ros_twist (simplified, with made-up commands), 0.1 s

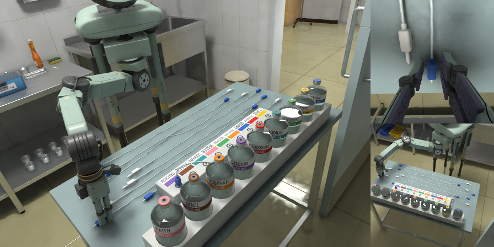R 844 -235 32, 4 -7 -100, 91 41 0, 26. Base. Camera 1464 -99 666, -82 21 -53, 31 94 -12

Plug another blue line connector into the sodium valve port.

twist: {linear: {x: 0.002, y: 0.003, z: -0.025}, angular: {x: 0.00, y: 0.00, z: 0.00}}
gripper: {position: 0.026}
cmd_vel: {linear: {x: 0.000, y: 0.000}, angular: {z: 0.00}}
